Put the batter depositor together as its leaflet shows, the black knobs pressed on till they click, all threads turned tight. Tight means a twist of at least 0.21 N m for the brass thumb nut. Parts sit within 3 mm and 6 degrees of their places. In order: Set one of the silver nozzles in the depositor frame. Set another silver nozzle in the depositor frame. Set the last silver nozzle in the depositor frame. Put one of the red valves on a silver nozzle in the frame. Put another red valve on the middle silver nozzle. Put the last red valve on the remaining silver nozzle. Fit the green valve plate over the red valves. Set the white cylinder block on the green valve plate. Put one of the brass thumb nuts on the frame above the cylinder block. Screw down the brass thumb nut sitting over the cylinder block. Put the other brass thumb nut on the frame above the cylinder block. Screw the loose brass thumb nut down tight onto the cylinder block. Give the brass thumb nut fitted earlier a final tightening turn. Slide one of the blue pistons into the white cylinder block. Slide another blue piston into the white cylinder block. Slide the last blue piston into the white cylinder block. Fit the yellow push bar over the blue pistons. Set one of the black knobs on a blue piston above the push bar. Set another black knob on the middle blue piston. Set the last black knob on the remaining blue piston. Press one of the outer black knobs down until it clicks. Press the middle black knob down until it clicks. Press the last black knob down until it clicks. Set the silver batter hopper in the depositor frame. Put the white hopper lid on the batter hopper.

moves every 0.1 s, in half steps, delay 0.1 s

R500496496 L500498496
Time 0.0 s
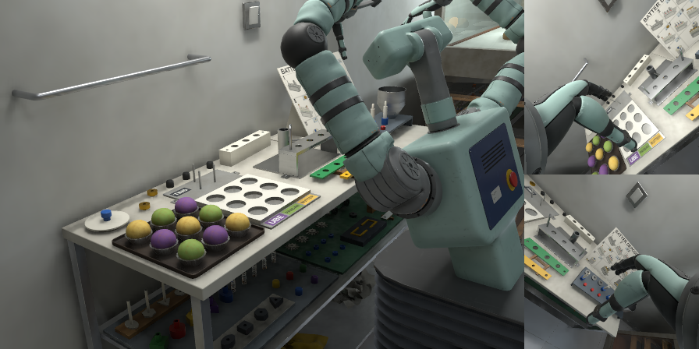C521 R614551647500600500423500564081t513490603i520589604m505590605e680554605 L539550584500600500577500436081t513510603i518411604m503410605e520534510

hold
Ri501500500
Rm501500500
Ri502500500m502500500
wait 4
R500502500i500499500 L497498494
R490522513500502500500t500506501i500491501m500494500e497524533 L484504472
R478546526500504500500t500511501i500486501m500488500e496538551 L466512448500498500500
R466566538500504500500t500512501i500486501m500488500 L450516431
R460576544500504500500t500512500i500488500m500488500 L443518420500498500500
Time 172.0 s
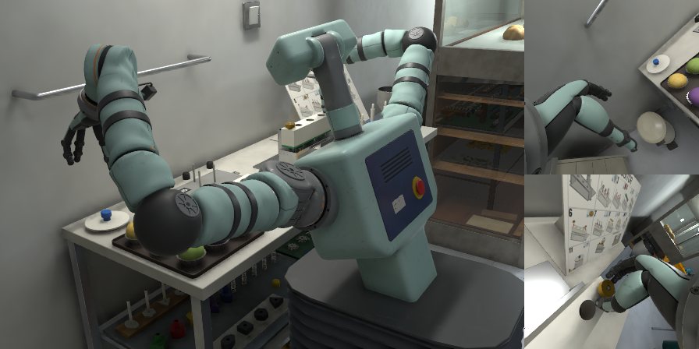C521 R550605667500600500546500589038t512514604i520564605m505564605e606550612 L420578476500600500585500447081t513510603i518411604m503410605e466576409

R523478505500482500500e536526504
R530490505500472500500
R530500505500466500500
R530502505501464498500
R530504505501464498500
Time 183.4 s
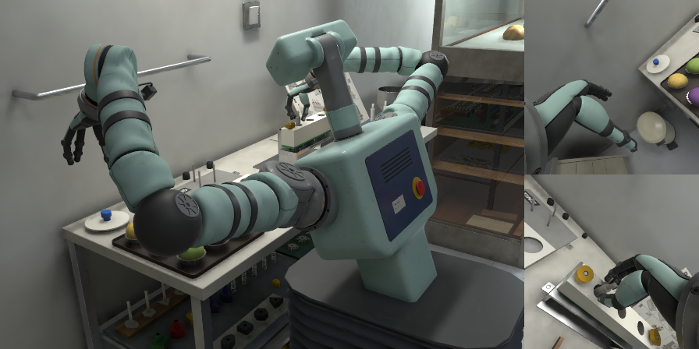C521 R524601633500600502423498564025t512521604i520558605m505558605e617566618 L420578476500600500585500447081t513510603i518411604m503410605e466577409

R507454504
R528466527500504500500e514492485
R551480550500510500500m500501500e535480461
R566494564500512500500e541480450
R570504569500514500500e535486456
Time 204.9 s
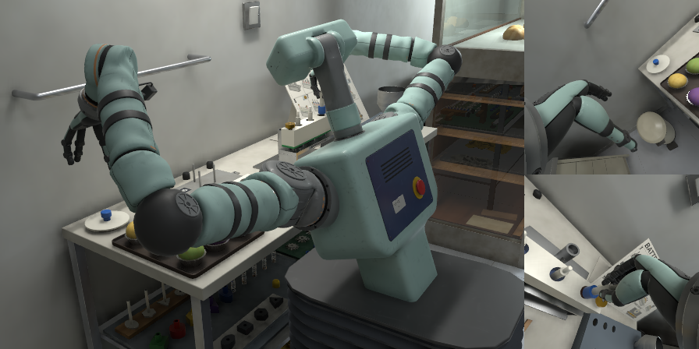C521 R544593658513598512435499576006t513528604i520546605m505547605e623562610 L420578476500600500585500447081t513510603i518411604m503410605e466576409

hold
hold
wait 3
R504496500
hold
hold
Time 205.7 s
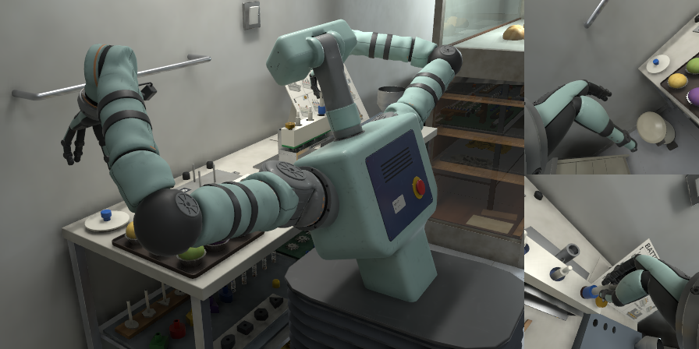C521 R544593659512599512435499576006t513528604i520546605m505547605e623562610 L420578476500600499585500447081t513510603i518411604m503410605e466576409

hold
R501500498
R502502501499502502500
R502504501t500512496
R502506501
R503508499
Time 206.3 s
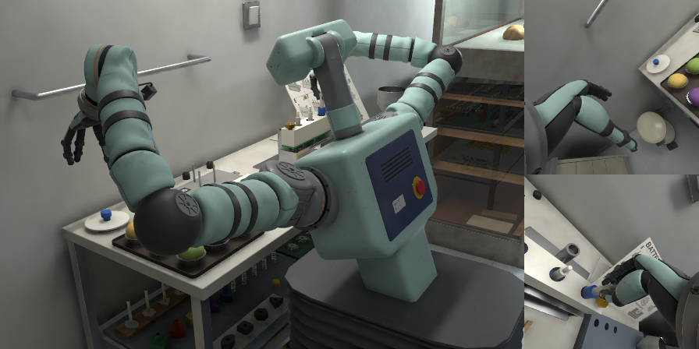C521 R544594659512599511435499576006t513528604i520546605m505547605e623562610 L420578476500600499585500447081t513510603i518411604m503410605e466576409

R501508498
R501506498
R503508499
R503508499
R501506498
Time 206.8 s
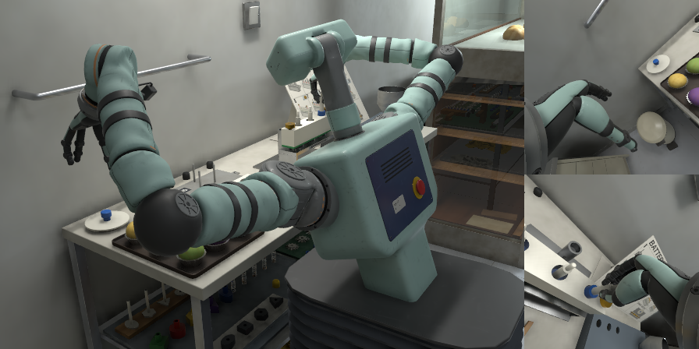C521 R544597659512599511435499576006t513528604i520546605m505547605e623562610 L420578476500600499585500447081t513510603i518411604m503410605e466576409

R501506498
R501508498
R501508498
R503508499
R503506499
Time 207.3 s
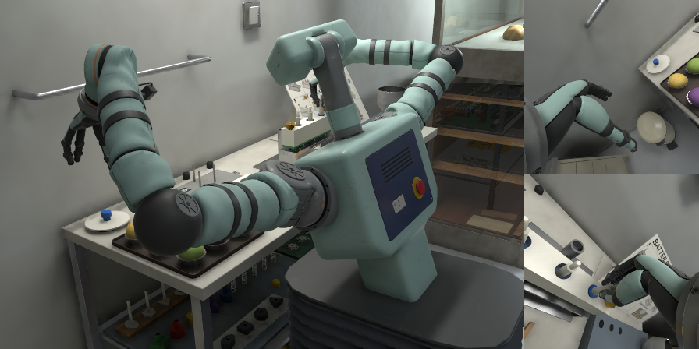C521 R544600659512599511435499576006t513528604i520546605m505547605e623562610 L420578476500600499585500447081t513510603i518411604m503410605e466576409

R501506498
R502508497
R504508498
R503506499
R501506498
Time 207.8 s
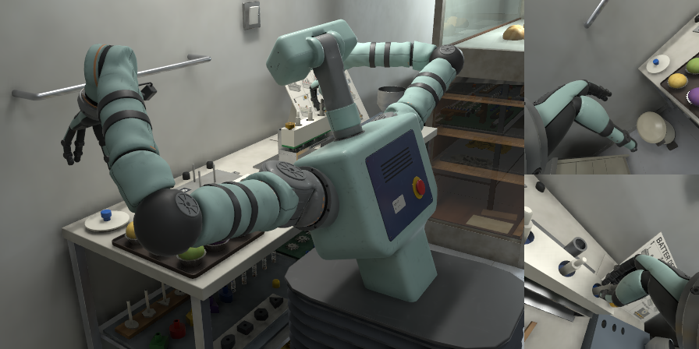C521 R544603659512599511435499576006t513528604i520546605m505547605e624562609 L420578476500600499585500447081t513510603i518411604m503410605e466576409

R501508498
R503508499
R503506499
hold
hold
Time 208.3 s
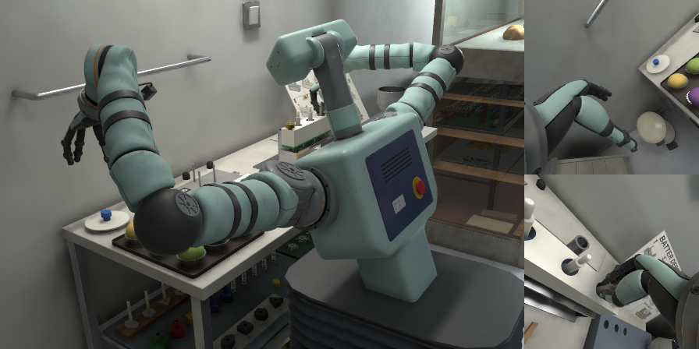C521 R544605659512599511435499576006t513528604i520546605m505547605e624562609 L420578476500600500585500447081t513510603i518411604m503410605e466576409

hold
Rt500509497i499496498m499494497
R501500498t500503499i500499499m500498499
Rt500499500i500501500m500501500
R503498499t500499500i500502500m500502500
Rt500498500i500502500m500502500
Rt500498500i500503500m500502500
R503494499t500494500i500508500m500507500
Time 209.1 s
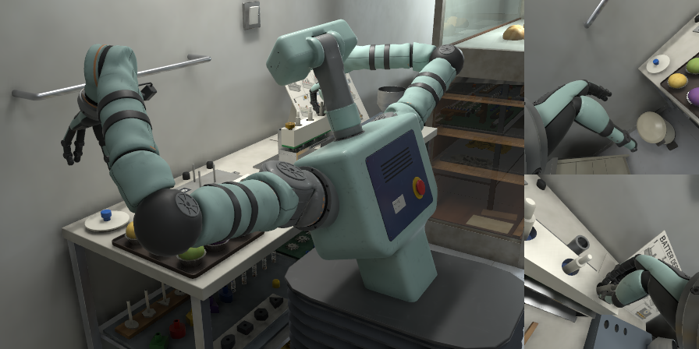C521 R544605659512599511435499576010t513526604i520548605m505549605e624562609 L420578476500600499585500447081t513510603i518411604m503410605e466576409

R503488499t500489500i500513500m500513500
R501472498t500489500i500514500m500513500
R501456498t500494500
R501450498e495508511
R498448492499498502500
